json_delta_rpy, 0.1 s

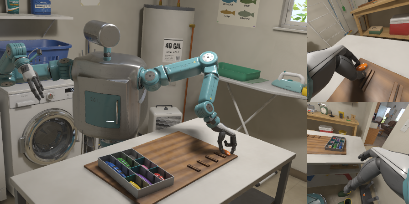R 438 -171 241, -24 41 -88, 87 50 0, 96, tips 15 -12 123, 21 106 124, 4 106 125. L 251 662 25, 30 16 -94, 49 -87 0, 17, tips 16 -25 124, 15 -70 125, 7 -44 74. Base. Camera 1654 615 674, -93 -21 -31, -24 97 7

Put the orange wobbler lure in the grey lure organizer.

{"left": {"grip": 0.15, "thumb": {"thumb_x": 0.2, "thumb_y": -6.1, "thumb_z": 0.0}, "index": {"index_x": 0.1, "index_y": 4.0, "index_z": 0.0}}}
